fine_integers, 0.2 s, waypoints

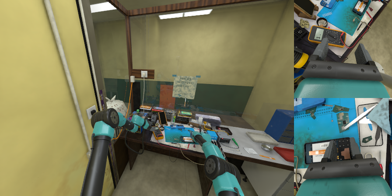R 979 -77 39, 71 28 -65, 37 -93 1, 38. L 797 329 165, 55 -61 -57, -75 -67 -1, 76. Camera 54 39 780, 84 39 -37, 42 -91 0
97889,-7693,3850,-26750,-5160,-12366,3783,79664,32931,16468,22760,-10251,11910,7611

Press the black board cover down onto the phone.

97893,-7694,3837,-26685,-5195,-12383,0,79660,32952,16472,22800,-10188,11937,7612
